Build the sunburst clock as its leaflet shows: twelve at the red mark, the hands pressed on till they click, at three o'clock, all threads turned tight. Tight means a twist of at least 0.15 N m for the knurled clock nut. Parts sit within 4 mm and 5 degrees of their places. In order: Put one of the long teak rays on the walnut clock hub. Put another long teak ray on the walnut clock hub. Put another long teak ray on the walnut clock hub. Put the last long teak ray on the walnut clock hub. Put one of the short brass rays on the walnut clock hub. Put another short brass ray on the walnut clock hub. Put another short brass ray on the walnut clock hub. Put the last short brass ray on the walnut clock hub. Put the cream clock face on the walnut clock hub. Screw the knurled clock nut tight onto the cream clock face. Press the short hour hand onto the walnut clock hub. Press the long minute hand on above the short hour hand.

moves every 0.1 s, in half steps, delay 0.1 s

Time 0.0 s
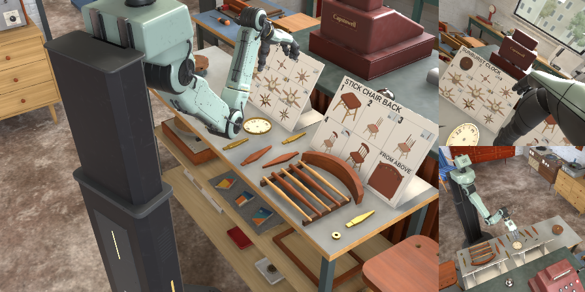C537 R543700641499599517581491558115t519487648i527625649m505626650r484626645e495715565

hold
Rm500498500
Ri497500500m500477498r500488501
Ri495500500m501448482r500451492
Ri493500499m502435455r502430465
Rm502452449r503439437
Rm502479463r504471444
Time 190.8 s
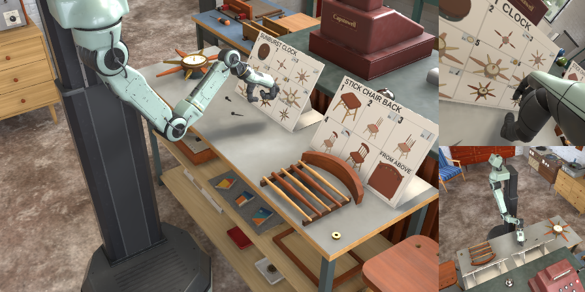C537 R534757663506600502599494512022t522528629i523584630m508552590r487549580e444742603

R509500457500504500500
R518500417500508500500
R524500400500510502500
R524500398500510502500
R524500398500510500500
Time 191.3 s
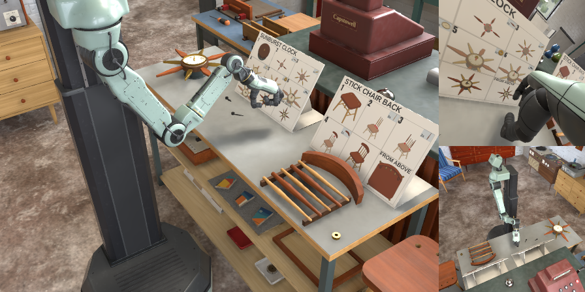C537 R539757645506600502600494507022t522528629i523584630m508552590r487549580e444745594

R524500400500510500500
R524500400498508502500
R522500398498508502500
R522500398498510500500
R524500400500510500500
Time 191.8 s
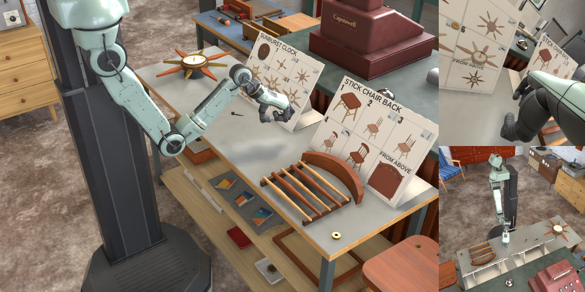C537 R545757617505600502600495498022t522528629i523584630m508552590r487549580e444747584

R524498400500510502500
R524498400498510502500
R524500400498510500500
R524500400498510500500
R524498398498510500500
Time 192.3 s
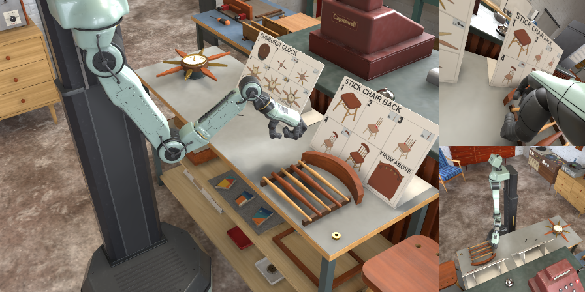C537 R552757590504600501599496489022t522528629i523584630m508552590r487549580e447746575

R524500400500510500500
R522502400500510500500
R522500398498510500500
R524500400498510500500
R524504400498510502500
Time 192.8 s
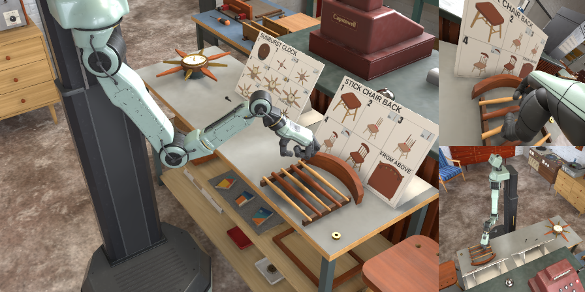C537 R558757565504600501598497481022t522528629i523584630m508552590r487549580e451745568

R524506400500510502500
R521510402500510500500
R521514402498510498500
R521516402498510500500
R523518402498510500500
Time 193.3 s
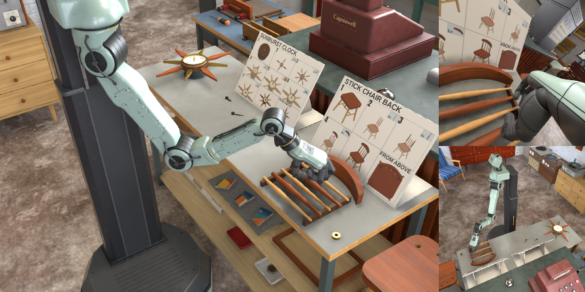C537 R565760534502600501596498471022t522528629i523584630m508552590r487549580e459740556

R523524404498508500500
R521528404498508500500
R521528404498510500500
R521528406498510498500
R520528410498510498500
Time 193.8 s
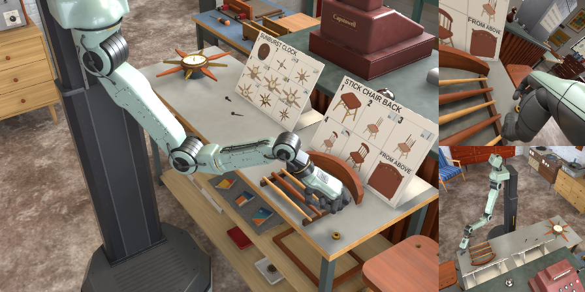C537 R572767507501600500593499463022t522528629i523584630m508552590r487549580e465733545

R519524426498508500500
R514518445
R508510469498502498500
R503504488498502498500
hold
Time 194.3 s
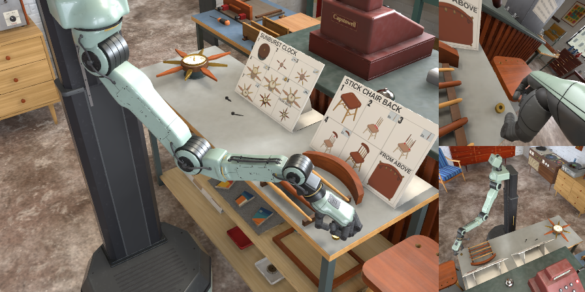C537 R575772492501600500591499459022t522528629i523584630m508552590r487549580e469728538

R500500500
R500500500
hold
hold
R505514513
R510530521
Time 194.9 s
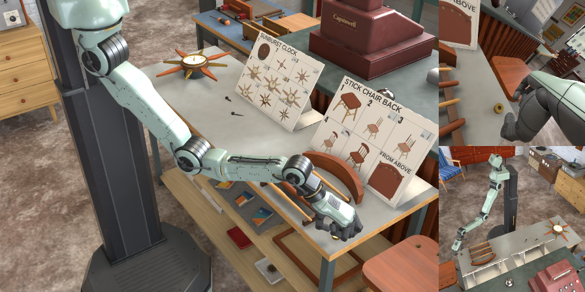C537 R576773492502600499591498459022t522528629i523584630m508552590r487549580e469728539

R508534521
R505528513
R501526506500502500500
R500522502
hold
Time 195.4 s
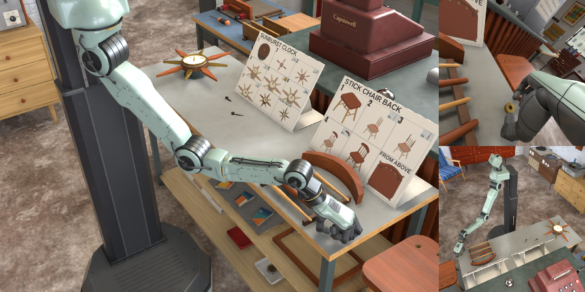C537 R577781496501600499591499458022t522528629i523584630m508552590r487549580e469729541

R500504500
hold
hold
Rt500502500i500498500
Rt500505500i500495500
hold
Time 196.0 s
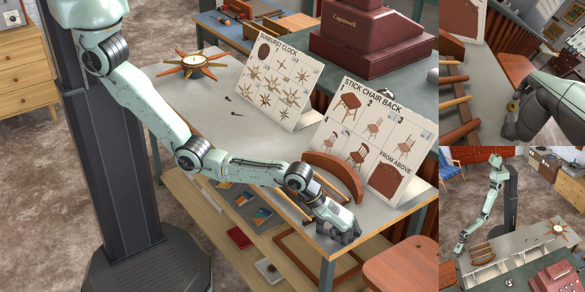C537 R577782496501600499591498458019t522530629i523583630m508552590r487549580e469729541

Ri500495500
Rt500502500i500495500
Ri501495500
Rt500502500i501495500
Rt500503500i501495500
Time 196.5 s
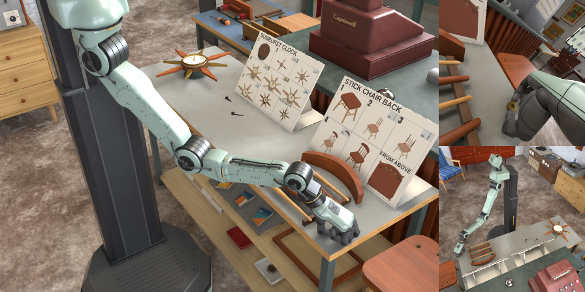C537 R577782496501600499591498458011t522534629i524575631m508552590r487549580e469729541

Rt500499500i500499500
Rt500503498i500496498m500500498r500500498
Rt501508496i501493496m500499496r500500496
Rt502512495i502490495
R500498500m500500496r500500496
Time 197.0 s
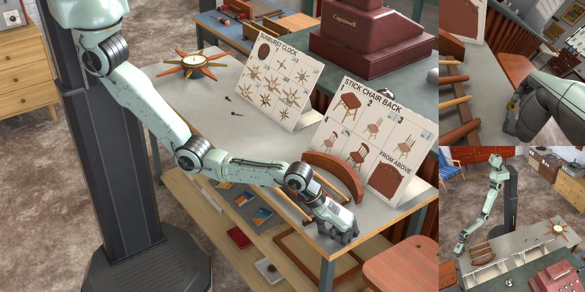C537 R577782496501600499591498458008t522536628i524573630m508552587r487549577e469729541

R500490500t501511496i502489495m500500496r500500497
R500478500m500500496r500500497
R500466500i502488495m500500496r500501497
R498462500m500500496r500501497
R500474500
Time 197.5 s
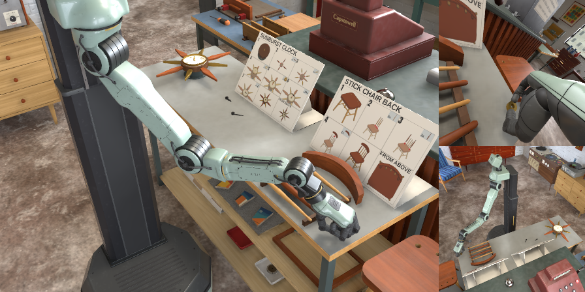C537 R577777496502600499591498458008t522536629i524573630m508552581r487549572e469729541

Rt501511495m500500497r500501497
R500500500
Rm500501498r500501497
hold
hold
R500498498m500501499r500501500
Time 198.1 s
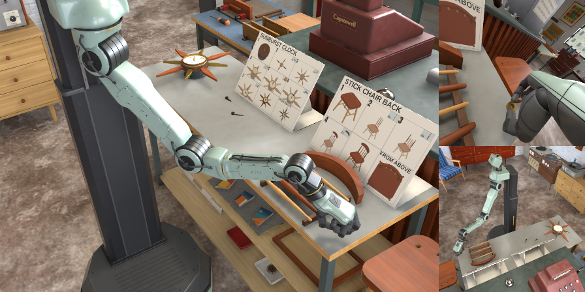C537 R577775496501600499591498458008t522536629i524573631m508553577r487551568e469728541

hold
hold
hold
R487478539500492500500
R477458580500486500500
R473452596500484500500
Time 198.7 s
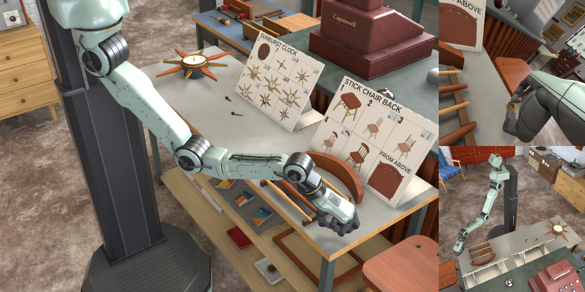C537 R576773498502600500592498460009t522536629i524573631m508554576r486552568e468730542

R475452596500484500500
R475458596502484502500
R475464598502484502500
R474470600502482502500
R472478601502482502500
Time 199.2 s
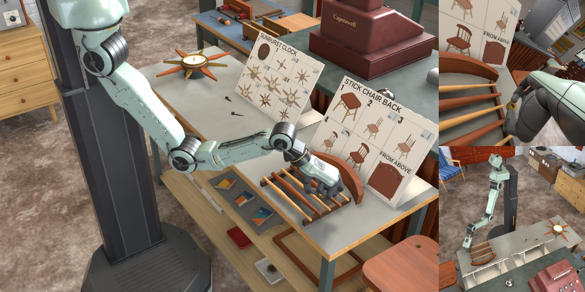C537 R568760527502600499597497475009t522536629i524573631m508554576r486552568e460738554

R472486603502482502500
R472494603502482502500
R472498605502482502500
R472498607502482500500
R472500607502482500500
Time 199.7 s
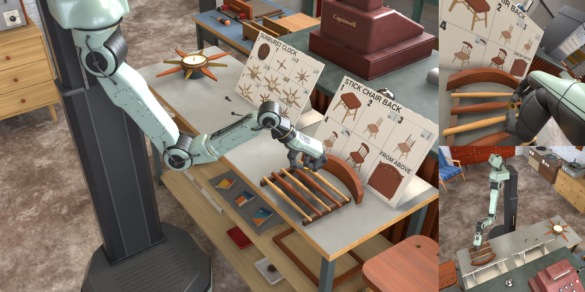C537 R560757555502600500600498492009t522536629i524573631m508554576r486552568e454743564

R472500605502482502500
R472500605502482502500
R472500605502482500500
R472500603500482500500
R472500603500482500500
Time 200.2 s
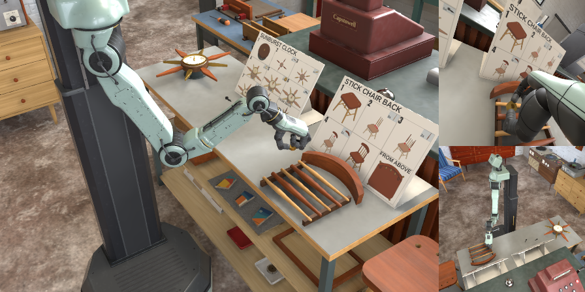C537 R552757584502600500600498508009t522536629i524573631m508554576r486552568e448746573

R472500603502482502500
R472500600502482502500
R478500584502486500500
R483500564502490500500
R490498537502494500500
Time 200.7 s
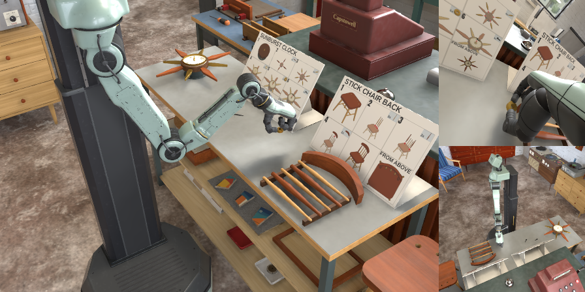C537 R545757608502600500598499522009t522536629i524573631m508554576r486552568e446747579

R496498516502496500500
R500500504
hold
R500500500
hold
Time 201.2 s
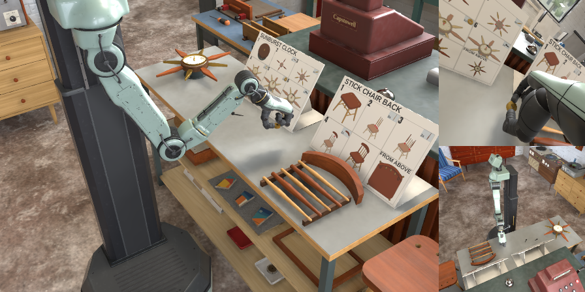C537 R544757613501600501597498525009t522536629i524573631m508554576r486552568e446747581

hold
Rt502511496i502488494 B497500500
B491500500
B484500501
B477500501
B471500502
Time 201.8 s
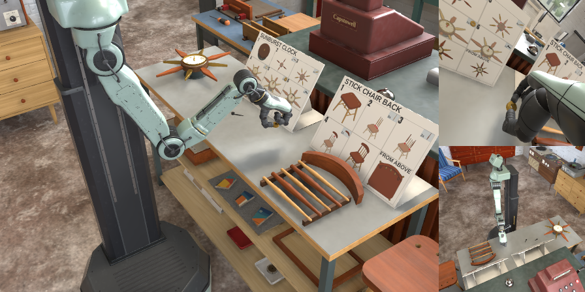C537 R541757618501600501597499526009t523536629i524573631m508554576r486552568e442747586

B466500502
B460500503
B455500503
B450500503
B447500503
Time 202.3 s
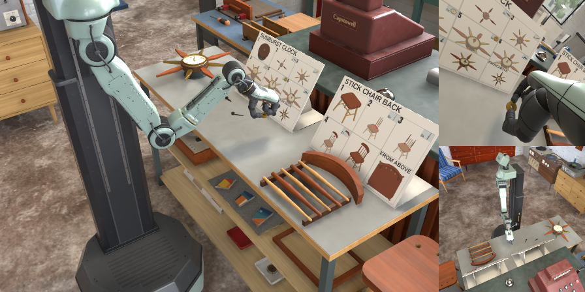C537 R532757635501600501596499526009t523536629i524573631m508554576r486552568e434747602

B443500504
B440500504
B438500504
B437500504
B436500504
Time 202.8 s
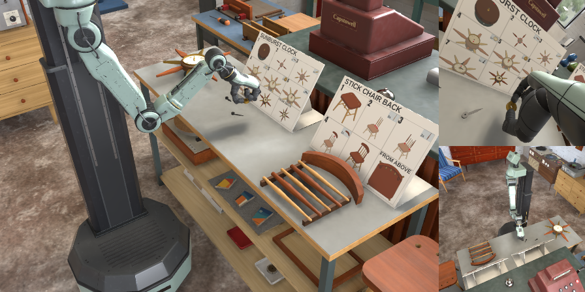C537 R515757664501600501596498527009t523536629i524573631m508554576r486552568e417747629

B436500504
B438500504
B439500504
B440500504
B443500504
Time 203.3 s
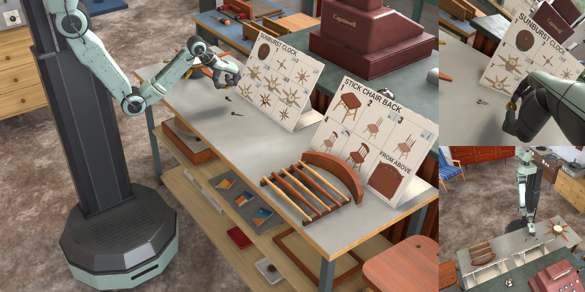C537 R495757699501600501596498529009t523536629i524573631m508554576r486552568e396747665

B447500504
B451500503
B455500503
B460500503
B465500502
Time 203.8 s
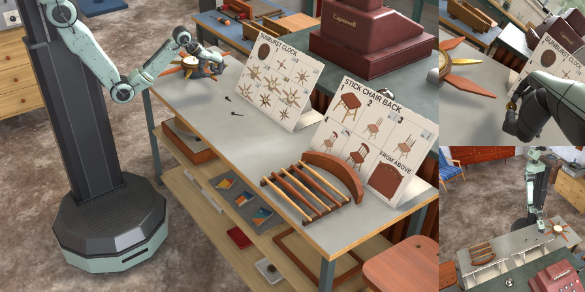C537 R480757724501600501595498530009t523536629i524573631m508554576r486552568e382747688

B471500501
B478500501
B484500501
B491500500
hold
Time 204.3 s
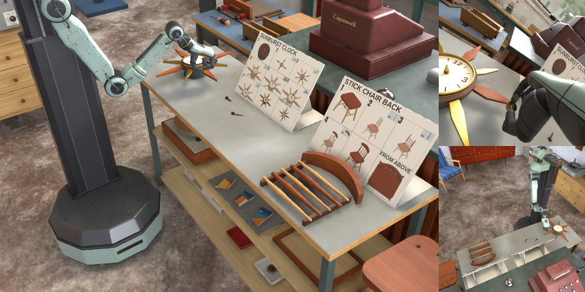C537 R472757736501600501595498531009t523536629i524573631m508554576r486552568e376747698

hold
R490494535500494500500 B500500500
R477488576500488500500
R469486593500486500500
R469488591500486500500
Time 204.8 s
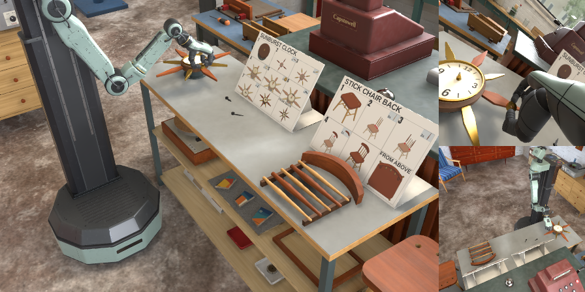C537 R469755747501600501593498536009t523536629i524573631m508554576r486552568e376746703

R472488587502486500500
R474486586502486500500
R474488586500486500500
R475492578500488500500
R484506553502492502500
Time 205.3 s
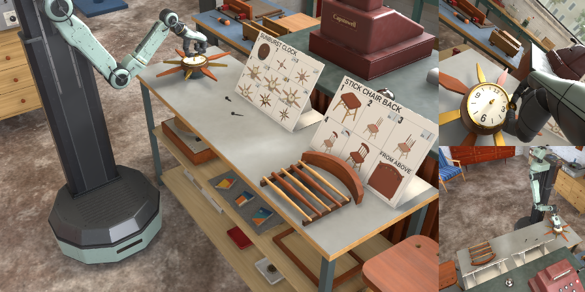C537 R462752768501600501588498547009t523536629i524573631m508554576r486552568e377744710

R491518525502496502500
R497516508502498500500
R500508502
hold
hold
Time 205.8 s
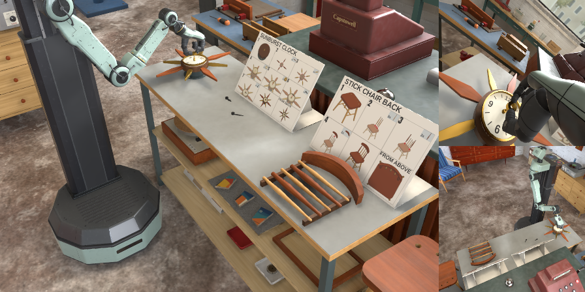C537 R459755776501600501586499550009t523536629i524573631m508554576r486552568e376743713

R500500498
hold
hold
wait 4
R500500502
hold
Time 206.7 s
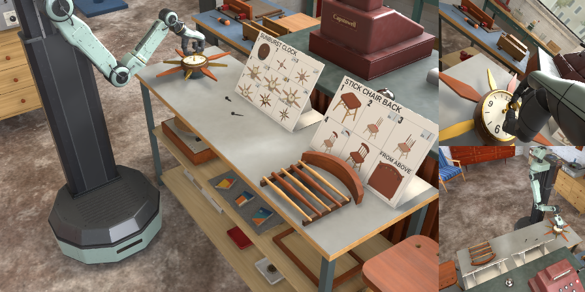C537 R459755776501600501586499550009t523536629i524573631m508554576r486552568e376743712

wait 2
R500502500
R498506500
R498510500
R498512500
R500512500500500498500
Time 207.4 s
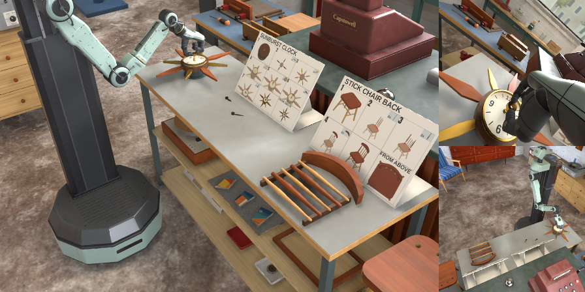C537 R459757776501600501586499550009t523536629i524573631m508554576r486552568e375744712

R500510500
R498510500
R498510500
R500510500
R500508500
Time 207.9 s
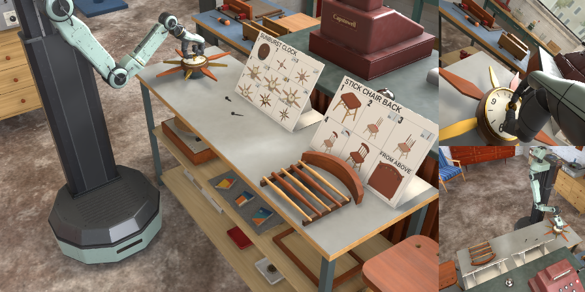C537 R459760776502600501586498550009t523536629i524573631m508554576r486552568e374744711

R500506500
R500506500
R500506500
R500508500
R500508500
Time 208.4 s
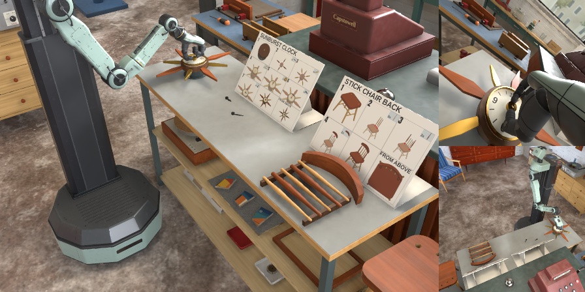C537 R459762776501600501586498550009t523536629i524573631m508554576r486552568e373745711

R500508500
R500500500
hold
hold
hold
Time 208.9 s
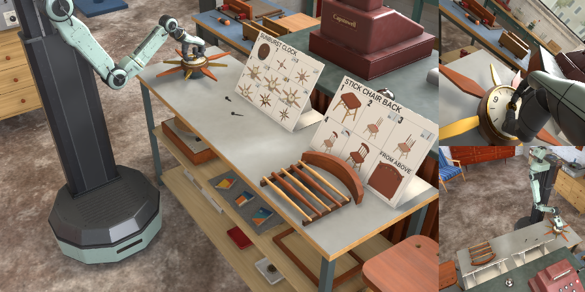C537 R459763776501600501586498550009t523536629i524573631m508554576r486552568e373745710

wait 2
Rt501510496i501491496m500500501
Rt501502499i501500499m500500502r500499502
Rt500498500i500505500m500500503r500499503
Rt498498500i503504500m500500503r500499503
Rt493499500i507501500m500500503r500500503
Rt489501500i511498500m500500503
Rt488502500i510496500r500500502
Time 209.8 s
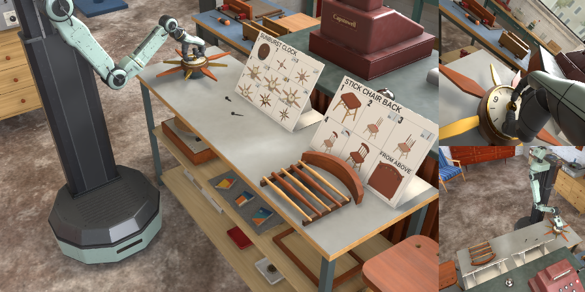C537 R459763776502600501586498550013t520534629i528577631m508554580r487551571e373745710

Rt493504499i505495499m500500502
Rt500508499i499492498r500500501
R500500500498500500500t506512497i494489496r500500501
Rt507512497i494489496m500500501
Rt508508498i495492497
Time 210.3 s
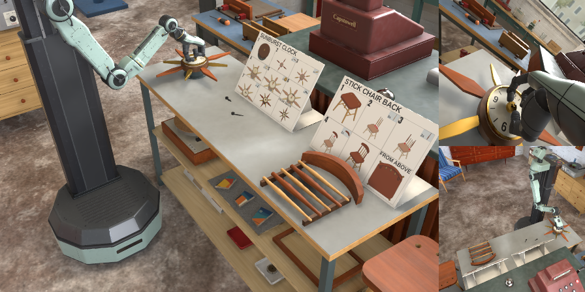C537 R459763776502600501586498550003t511539629i535570630m508554582r487551573e373745711

Rt509508497r500500501
Rt510508496i495492495
Rt510508496i495492495m500500501
Rt510509495i494492495
Rt509510495i494491495
